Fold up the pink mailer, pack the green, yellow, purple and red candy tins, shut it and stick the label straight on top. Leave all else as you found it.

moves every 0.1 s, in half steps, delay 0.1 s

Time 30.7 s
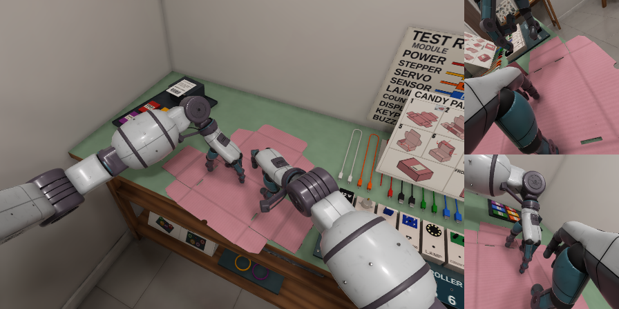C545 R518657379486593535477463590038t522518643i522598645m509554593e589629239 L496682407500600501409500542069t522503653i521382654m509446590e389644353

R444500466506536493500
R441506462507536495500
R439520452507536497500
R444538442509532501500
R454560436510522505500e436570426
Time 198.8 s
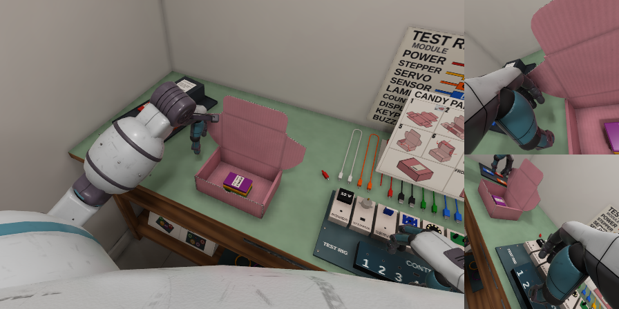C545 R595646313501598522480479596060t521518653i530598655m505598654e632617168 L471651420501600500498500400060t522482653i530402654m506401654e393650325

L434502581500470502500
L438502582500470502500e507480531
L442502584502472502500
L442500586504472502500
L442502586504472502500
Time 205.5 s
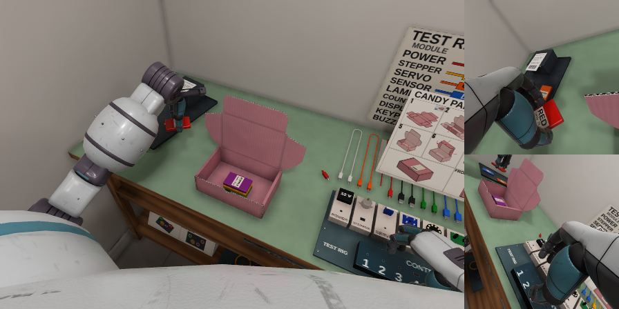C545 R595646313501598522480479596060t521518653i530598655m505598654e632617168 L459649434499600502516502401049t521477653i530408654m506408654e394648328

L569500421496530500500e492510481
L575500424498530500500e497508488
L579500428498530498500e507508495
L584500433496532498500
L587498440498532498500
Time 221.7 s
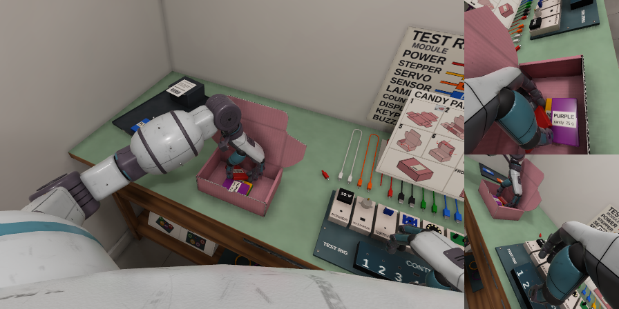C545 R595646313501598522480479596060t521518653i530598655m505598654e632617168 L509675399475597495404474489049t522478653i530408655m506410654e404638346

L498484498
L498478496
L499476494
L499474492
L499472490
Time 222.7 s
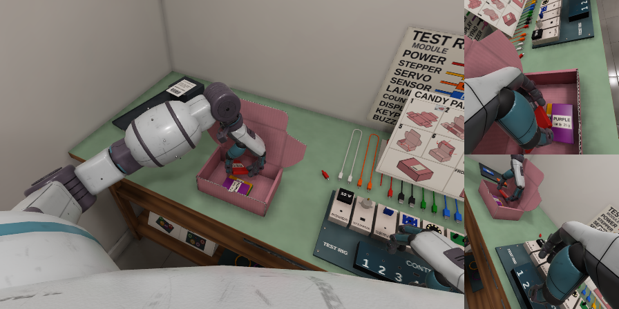C545 R595646313501598522480479596060t521518653i530598655m505598654e632617168 L509664396475597495404474489049t522478653i530408655m506410654e402634347

hold
L500500498502498500500
L505504494513494495500
L507508493523488489500
L509508489528486487500
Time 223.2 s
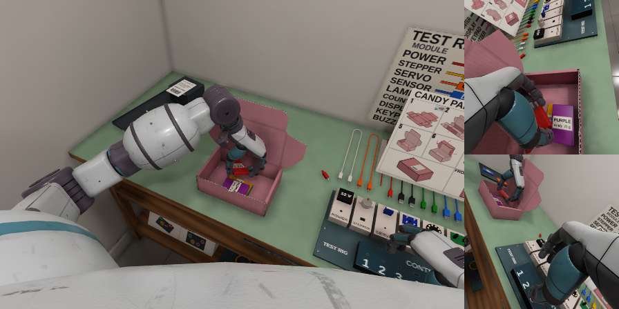C545 R595646313501598522480479596060t521518653i530598655m505598654e632617168 L510665396479598502404479482049t522478653i530408655m506410654e399636344

L509508489528488487500
L509510489528488485500
L509512489530486485500
L511512489530486487500
L511514489527488489500
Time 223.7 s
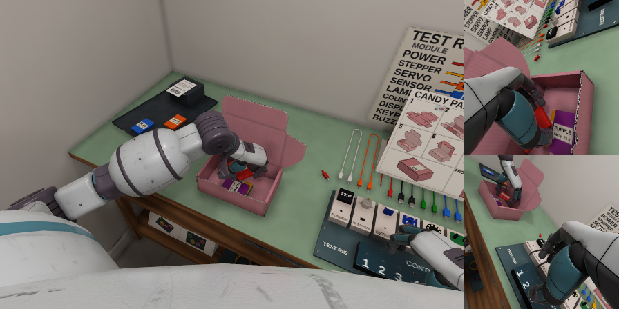C545 R595646313501598522480479596060t521518653i530598655m505598654e632617168 L513667394489596526406498467049t522478653i530408655m506410654e391642333

L507518493519492492500
L502522496
L500514500502500498500
L500506500
L500500498502500500500
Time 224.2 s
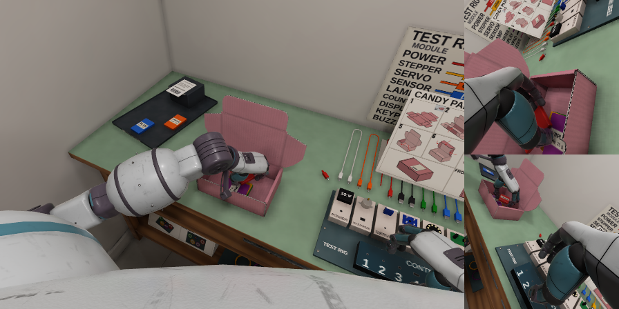C545 R595646313501598522480479596060t521518653i530598655m505598654e632617168 L514671393492594533407505464049t522478653i530408655m506410654e390646328

L500500498
hold
hold
L500504500
L500506500
L500506500
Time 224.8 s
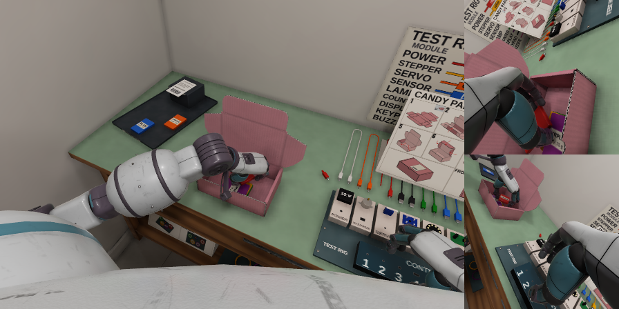C545 R595646313501598522480479596060t521518653i530598655m505598654e632617168 L514672393492594534407505464049t522478653i530408655m506410654e390646327

hold
hold
L500504502
L502504504
L503504508
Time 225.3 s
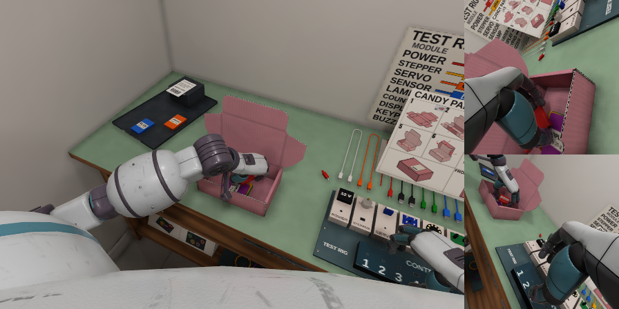C545 R595646313501598522480479596060t521518653i530598655m505598654e632617168 L514672393491594534407505464049t521478653i530408655m506410654e391646328

L505502511
L505502513
L505504513
L505502511
L505502511
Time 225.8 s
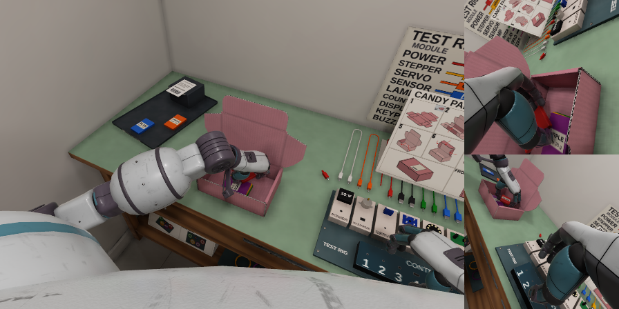C545 R595646313501598522480479596060t521518653i530598655m505598654e632617168 L516672396491594534407504464049t521478653i530408655m506410654e392646329

L503502508
L502502504
hold
hold
L502490502500498498500
L500480500500494500500
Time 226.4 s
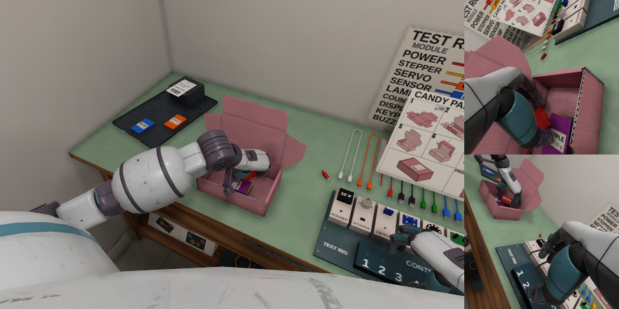C545 R595646313501598522480479596060t521518653i530598655m505598654e632617168 L516671397491594534407505463049t522478653i530408655m506410654e393646330

L501484494498484502500
L501494488496472502500
L502500486498466504500
L499502488498466504500
L499502488498466504500
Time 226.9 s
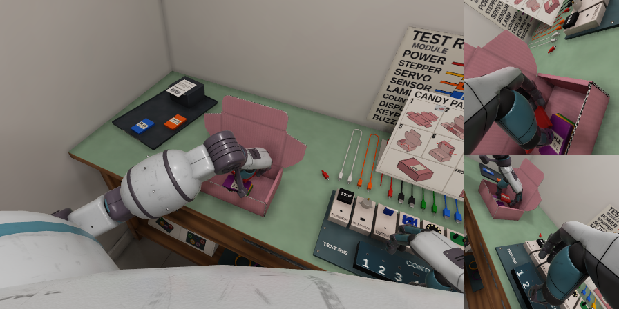C545 R595646313501598522480479596060t521518653i530598655m505598654e632617169 L516669394483595528419502441049t522478653i530408655m506410654e401653327

L499502488497466506500t499485498
L500502486495466506500
L501504488496466504500
L501510492498474504500
L501516494500484504500
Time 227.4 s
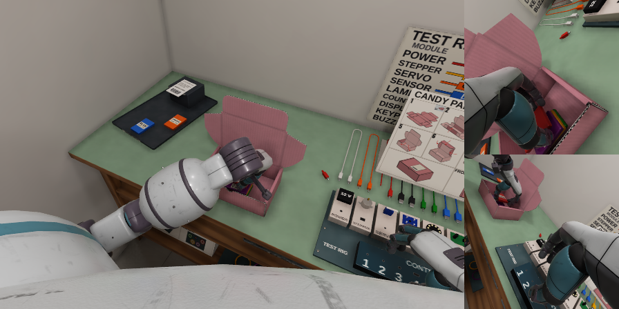C545 R595646313501598522480479596060t521518653i530598655m505598654e632617169 L515671391473595517440498420049t520478653i530408655m506410654e413660325

L498518496
L498516500
L500510500t502485498
hold
L500504500
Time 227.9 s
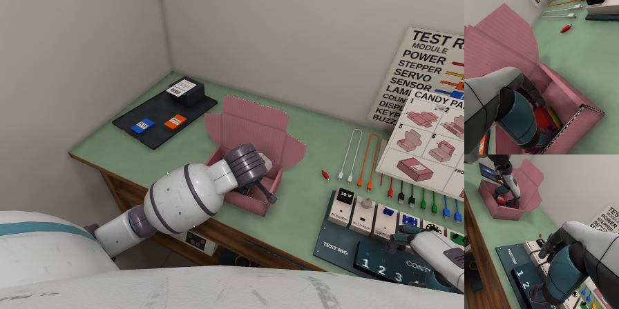C545 R595646313501598522480479596060t521518653i530598655m505598654e632617168 L515673390472594517442497418049t520478653i530408655m506410654e414661323

hold
Lt501489499i500507499m500503500
Lt500496500i500502500m500501500
Lt500501500i500499500m500499500
hold
Lt500501500i500499500m500499500
Li500499500m500499500
Lt500503500i500497500m500497500
Lt501505500i500494500m500493500
L500502500
Lt502504500i500497500
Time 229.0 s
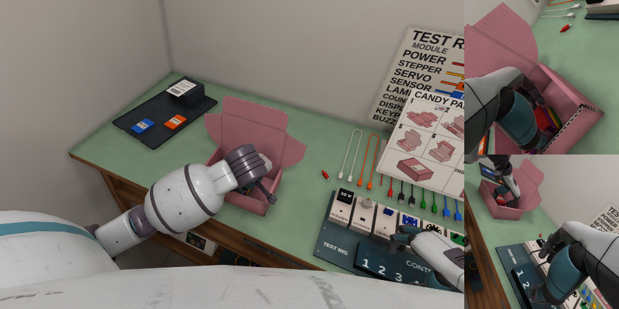C545 R595646313501598522480479596060t521518653i530598655m505598654e632617168 L515674390472594517442497418061t520483653i530402655m506403655e414661323

hold
hold
L500498500
L504488498t502501500
L508476499
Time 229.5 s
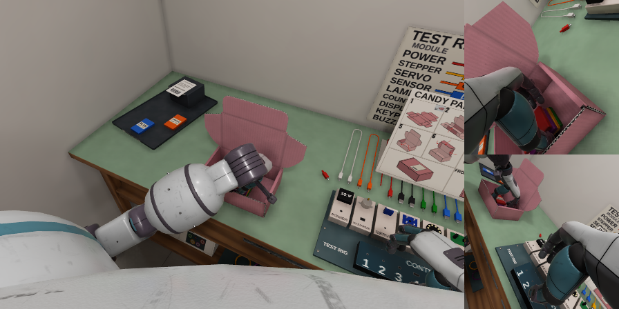C545 R595646313501598522480479596060t521518653i530598655m505598654e632617168 L515673390472594517442497418064t522485653i530401655m506402654e414661324

L510466499
L508458499t499497500i500502500m500502500
L498450498499500494500t499494500i500505500m500505500
L484448498499500488500
L464452500500500480500t499495500i500504500
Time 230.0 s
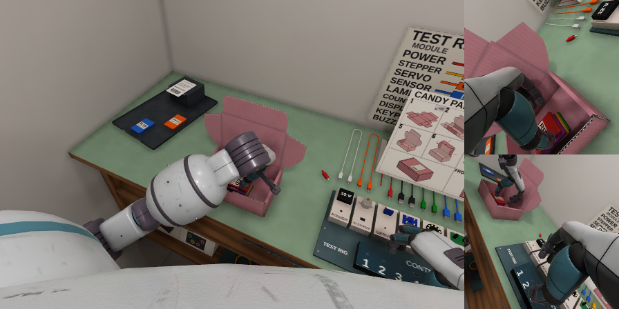C545 R595646313501598522480479596060t521518653i530598655m505598654e632617168 L515661390476596517442500419055t522481653i530405655m506406654e416660326

L448458500499502472500t499499500
L439464501500502468500t500496499i500504499m500502499
L439466501502500468500t500499500i500501500m501500500
L441468501502500468500t500498500i500501500m500501500
L445472502499500472500i500498500m500499500
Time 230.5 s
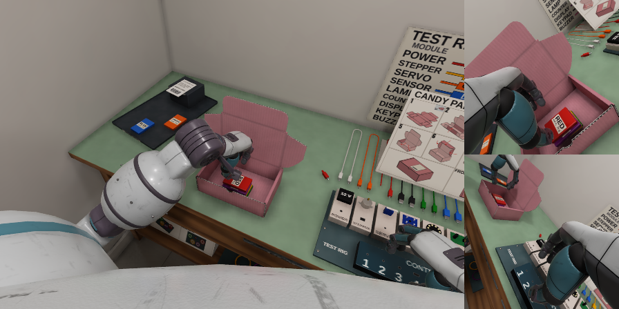C545 R595646313501598522480479596060t521518653i530598655m505598654e632617168 L502651390505598517443517420050t522478653i530408655m506407654e396660312

L466484502500500482500i500499500
L488494501
L500500502
hold
hold
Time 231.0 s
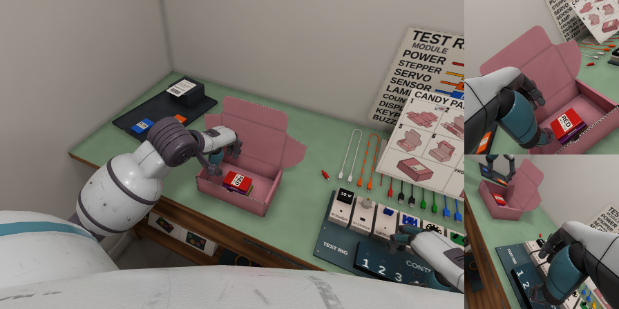C545 R595646313501598522480479596060t521518653i530598655m505598654e632617168 L498649390513598517444522420050t521477653i530407655m506406654e392660307

hold
B499501501
B497506506
B493512512
B489517518
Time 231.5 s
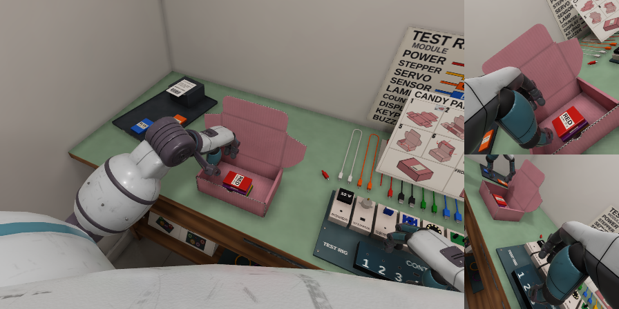C545 R592646316501598522479479595060t521518653i530598655m505598654e630617172 L493649391512598518446521419050t521477653i530407655m506406654e388660306

B486522523
B484527528
B481531531
B480533534
B479534535
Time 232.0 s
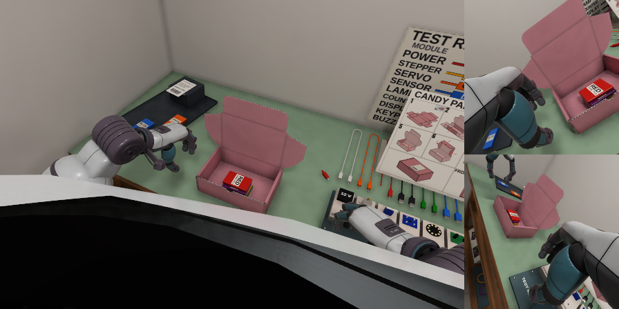C545 R562646330498598522468479592060t521518653i530598655m505598654e617617191 L456649394510598519455521413050t521477653i530407655m506406654e361660298

B478534536
B479533535
B480531533
B482529530
B484525526
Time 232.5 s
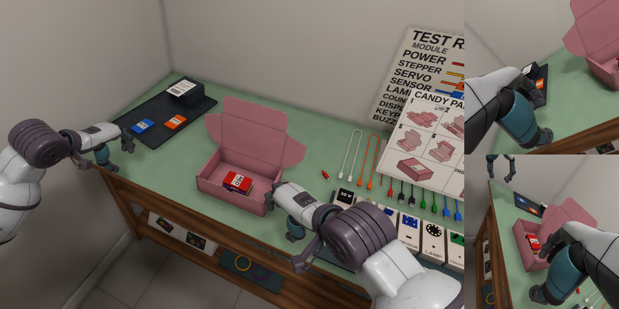C545 R526646342496598521457479588060t521518653i530598655m505598654e598617212 L412649392508598520467522408050t521477653i530407655m506406654e331660285

B488521521
B491515516
B494509510
B498504504
hold
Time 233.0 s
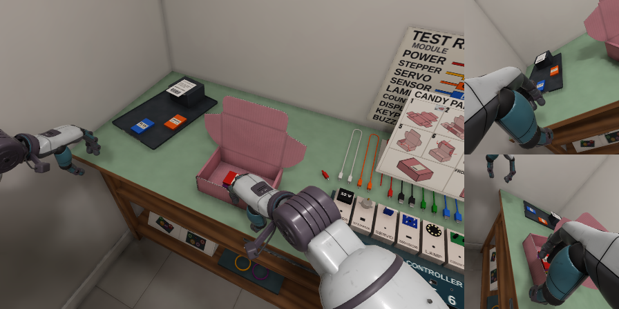C545 R510646346495598521452479585060t521518653i530598655m505598654e590617220 L394649390507598520471522407050t521477653i530407655m506406654e319660279

hold
hold
hold
hold
E492500
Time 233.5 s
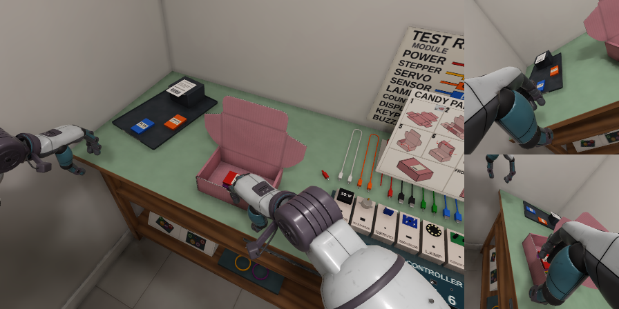C545 R511646346495598521452479585060t521518653i530598655m505598654e590617220 L395649390507598520471521407050t521477653i530407655m506406654e320660279

E469501
E436502
E403503
E380503
E372504
